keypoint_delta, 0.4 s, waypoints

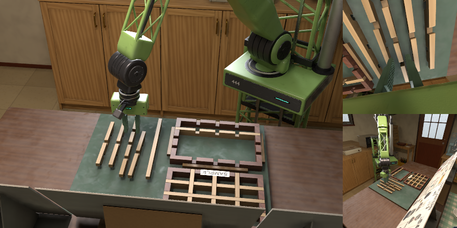R -126 900 1089, 1 100 0, -99 1 12, 27. Camera 954, 0 60 80, 100 0 0

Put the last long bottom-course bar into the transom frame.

R500503500500501500500501500
